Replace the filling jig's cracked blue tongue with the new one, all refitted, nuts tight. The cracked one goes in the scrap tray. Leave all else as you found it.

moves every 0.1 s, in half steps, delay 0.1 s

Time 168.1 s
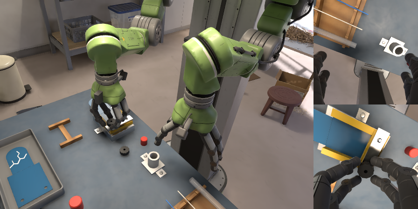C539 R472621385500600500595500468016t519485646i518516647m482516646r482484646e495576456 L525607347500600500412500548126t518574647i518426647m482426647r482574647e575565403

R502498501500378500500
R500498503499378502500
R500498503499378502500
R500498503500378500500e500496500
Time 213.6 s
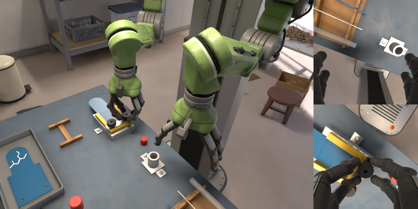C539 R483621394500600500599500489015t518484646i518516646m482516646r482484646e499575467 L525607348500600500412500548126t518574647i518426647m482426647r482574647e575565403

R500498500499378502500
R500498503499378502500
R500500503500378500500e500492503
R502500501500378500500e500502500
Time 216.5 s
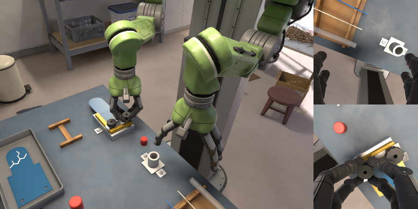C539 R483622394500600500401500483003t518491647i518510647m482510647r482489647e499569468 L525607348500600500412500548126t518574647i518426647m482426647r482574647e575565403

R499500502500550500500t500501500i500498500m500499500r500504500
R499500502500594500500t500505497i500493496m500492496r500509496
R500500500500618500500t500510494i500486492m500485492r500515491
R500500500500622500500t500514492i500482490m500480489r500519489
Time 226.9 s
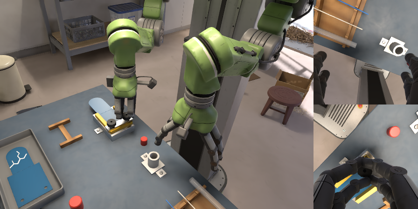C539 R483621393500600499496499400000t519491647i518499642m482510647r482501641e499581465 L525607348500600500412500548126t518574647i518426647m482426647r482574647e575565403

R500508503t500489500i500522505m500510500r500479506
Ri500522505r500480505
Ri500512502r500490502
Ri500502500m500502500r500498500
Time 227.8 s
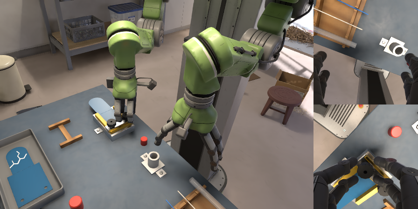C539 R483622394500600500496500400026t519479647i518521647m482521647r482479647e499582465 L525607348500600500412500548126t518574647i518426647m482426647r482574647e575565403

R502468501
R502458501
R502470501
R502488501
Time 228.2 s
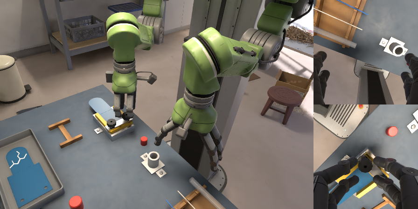C539 R483616394500600500496500400025t519479647i518521647m482521647r482480647e499578465 L525607348500600500412500548126t518574647i518426647m482426647r482574647e575565403

hold
hold
R486480502t500497500i500502500m500503500r500497500e500478500
R472458505t500492500i500508500m500508500r500492500
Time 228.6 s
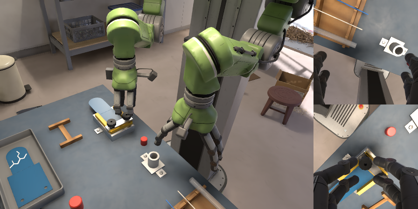C539 R483614394500600500496500400025t519479647i518521647m482521647r482480647e498577464 L525607348500600500412500548126t518574647i518426647m482426647r482574647e575565403

R465446507t500487500i500513500m500513500r500486500
R464446509t500484500i500517500m500516500r500483500
R468450507t500483500i500518500m500518500r500482500
R477462505t500483500i500518500m500519500r500482500
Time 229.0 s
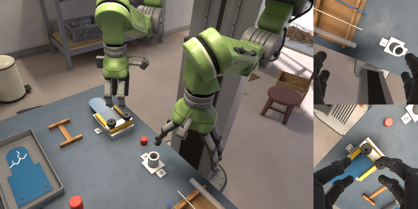C539 R476604395500600500496500400051t519466647i518533647m482533647r482467647e498569463 L525607348500600500412500548126t518574647i518426647m482426647r482574647e575564403

R488478503t500483500i500518500m500519500r500482500
Rt500483499i500518499m500518499r500482499
Rt500483500i500518499m500518499r500482499
Rt500482499i500518499m500518499r500482499
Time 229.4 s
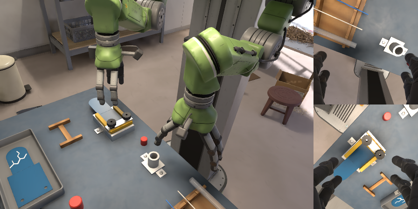C539 R473599395500600500496500400101t519441646i518558647m482558647r482442647e498564463 L525607348500600500412500548126t518574647i518426647m482426647r482574647e575564403

Rt500489501i500513500
Rt500494500m500506500
Rr500498500
hold
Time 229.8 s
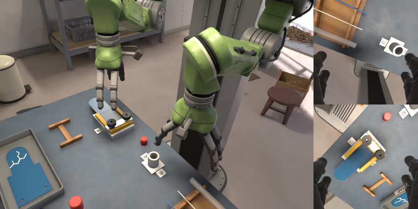C539 R473599395500600500496500400126t519426647i518574647m482574646r482427646e498564462 L525607348500600500412500548126t518574647i518426647m482426647r482574647e575564403

Rt500501500i500499500m500499500r500501500
R504506501500490500500t500508500i500494500m500493500r500507500
R510514500500476500500t500512500i500488500m500488500r500513500
R513518499500464500500t500511500i500489500m500488500r500512500
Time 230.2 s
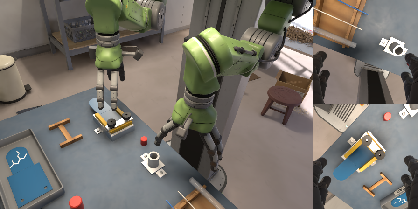C539 R473600395500600500499500400126t519429647i518572647m482571647r482429647e498564463 L525607348500600500412500548126t518574647i518426647m482426647r482574647e575564403

R513520499500460500500t500508500i500490500m500489500r500512500
R514522501500460500500t500506500i500490500m500488500r500512500
R516522499499460502500t500505500i500490500m500488500r500512500
R516522499500460500500t500505500i500490500m500488500r500512500
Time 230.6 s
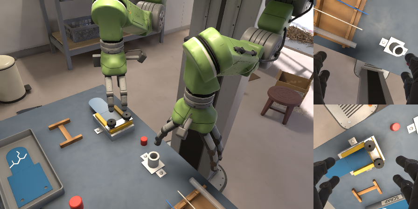C539 R475604395500600500526500403100t519442647i518557647m482556647r482445647e498567464 L525607348500600500412500548126t518574647i518426647m482426647r482574647e575564403

R514520501500462500500t500507500i500490500m500488500r500512500
R514520501498462499500t500508500i500489500m500488500r500512500
R514522501498460499500t500509500i500489500m500488500r500512500e503504510
R516522499500460500500t500509500i500489500m500488500r500512500e501502508
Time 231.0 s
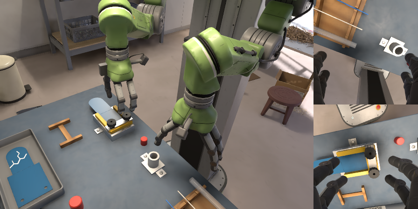C539 R479609394500600500555500417075t519451647i518543647m482539647r482462647e499569466 L525607348500600500412500548126t518574647i518426647m482426647r482574647e575564403

R516522499500460500500t500509500i500488500m500488500r500512500e503504507
R514520501500462500500t500509500i500488500m500488500r500512500e503506507
R513518499500464500500t500512500i500487500m500493500r500505500e503504507
R510514500500472500500t500512500i500494500m500495500r500505500e501502506
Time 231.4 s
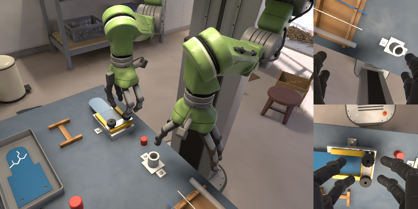C539 R481614394500600500575500433053t519462647i518531647m482526647r482474647e499570466 L525607348500600500412500548126t518574647i518426647m482426647r482574647e575564403

Rt500513500i500494500m500496500r500504500
R502500501t500502499i500495499m500496499r500504499
Rt500506498i500487496m500489497r500511497
Rt500502500i500498500m500499500r500501500
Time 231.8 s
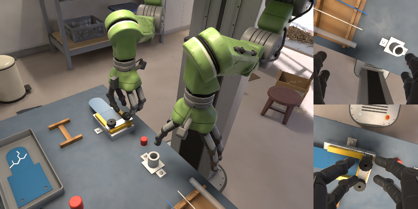C539 R483616394500600500582500443031t519475647i518522647m482521647r482479647e499570467 L525607348500600500412500548126t518574647i518426647m482426647r482574647e575564403

R502506501t500506499i500496499m500496499r500504499
R502518501t500502500i500499501m500499501r500501501
R500528500t500504501i500497501m500497501r500503501
R499528502t500503501i500497501
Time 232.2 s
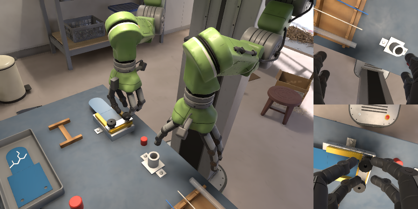C539 R483618394500600500582500443020t519480646i518516646m482515646r482485646e499572467 L525607348500600500412500548126t518574647i518426647m482426647r482574647e575564403

R499520502t500504500i500496500m500496500r500504500
Rt500505500i500495500m500495500r500505500
R502502501499502502500t500505500i500495500m500495500r500505500
Rt500505500i500495500m500495500r500504500
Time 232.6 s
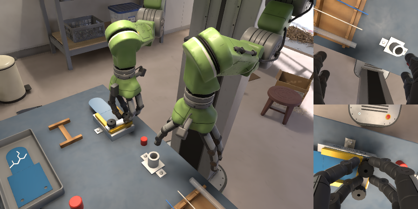C539 R483622394500600500582500443012t519484647i518512647m482512646r482488646e499573467 L525607348500600500412500548126t518574647i518426647m482426647r482574647e575564403

R500500503500502500500t500505500i500494500m500495500r500505500
R500500503500504500500t500505500i500494500m500495500r500505500
R500500500500522500500t500505500
R500500500500552500500t500505500
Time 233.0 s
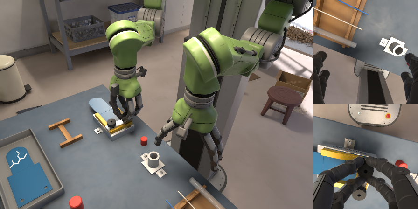C539 R483622394500600500581500441001t519491647i518508648m482507647r482493647e499573468 L525607348500600500412500548126t518574647i518426647m482426647r482574647e575564403

R499500502498572499500t500505498i500491496m500491496r500508496
R499500502498580499500t500510495i500484492m500483492r500515493
R500500500500580500500t500515492i500479488m500476487r500520489
R500498500500580500500r500519490
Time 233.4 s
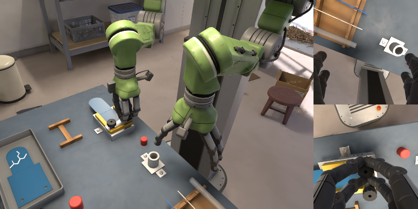C539 R483622394500600499547499412000t519492647i518503646m482508648r482497646e499576467 L525607348500600500412500548126t518574647i518426647m482426647r482574647e575564403

R500498500500560500500
R500496500500530500500i500484490
Ri500485491
Rr500514492
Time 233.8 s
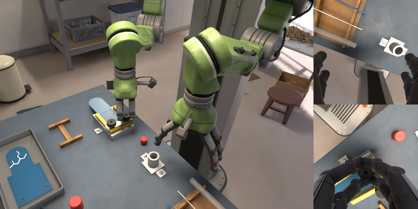C539 R483622394500600500507500400000t519490648i518499645m482510649r482501644e499578467 L525607348500600500412500548126t518574647i518426647m482426647r482574647e575564403

hold
Rt499514493i500489493m500477489r500510494
Rt499504497i500502498m500491494r500497499
Rt500492499i500517501m500506498r500482502
Rt500489499i500522502m500511498r500478502
Rt500491500i500525503r500474503
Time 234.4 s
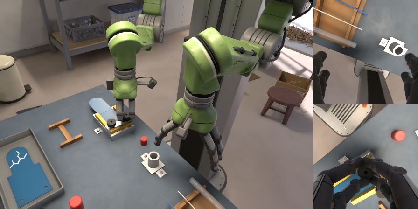C539 R483622394500600500507500400000t518488647i518501644m482512647r482500643e499578466 L525607348500600500412500548126t518574647i518426647m482426647r482574647e575564403

Ri500517502r500483502
Rt500499500i500504500m500502500r500495501
Ri500498500r500502500
Rt500501500i500496500r500504500
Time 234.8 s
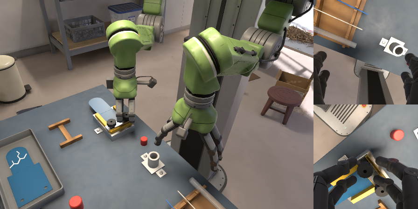C539 R483622393500600500507500400030t518479647i518525647m482521647r482475647e499578466 L525607348500600500412500548126t518574647i518426647m482426647r482574647e575564403

hold
R500494503
R500486503r500501500
R502474501
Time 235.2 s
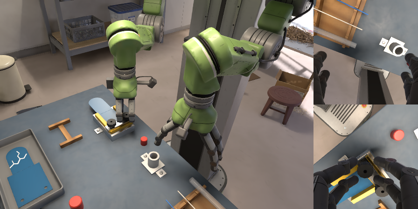C539 R483621394500600500507500400025t518480646i518521647m482521647r482479647e499578466 L525607347500600500412500548126t518574647i518426647m482426647r482574647e575564403

R502460501
R502464501e500474497 Le500502500
R500482503
hold
